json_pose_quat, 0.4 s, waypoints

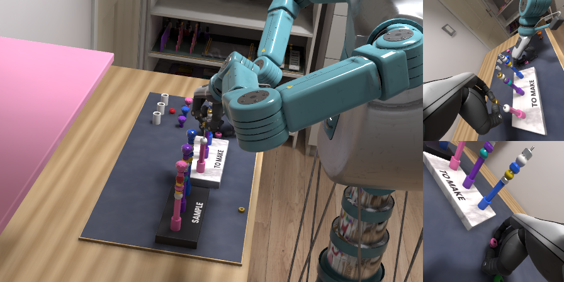R 399 -192 5, 4 1 -100, 95 30 4, 17, tips 16 25 106, 17 69 107, 7 44 74. L 424 37 152, 7 2 -100, -64 77 -4, 3, tips 18 -34 106, 18 -59 108, 7 -45 64. Base. Camera 305 1497 939, 6 -87 -49, -99 -12 10
{"right": {"position": [0.399, -0.192, 0.005], "rotation": [0.012, 0.592, 0.806, 0.016], "gripper": 0.017, "thumb": [0.016, 0.025, 0.106], "index": [0.017, 0.069, 0.107], "middle": [0.007, 0.044, 0.074]}, "left": {"position": [0.424, 0.037, 0.152], "rotation": [0.037, -0.339, 0.940, -0.005], "gripper": 0.003, "thumb": [0.018, -0.034, 0.106], "index": [0.018, -0.059, 0.108], "middle": [0.007, -0.045, 0.064]}, "base": [0.000, 0.000, 0.000]}

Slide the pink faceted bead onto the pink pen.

{"right": {"position": [0.399, -0.192, 0.003], "thumb": [0.017, 0.024, 0.106]}, "left": {"position": [0.424, 0.037, 0.122], "rotation": [0.038, -0.339, 0.940, -0.006], "gripper": 0.000, "thumb": [0.018, -0.035, 0.105], "index": [0.019, -0.055, 0.106]}}
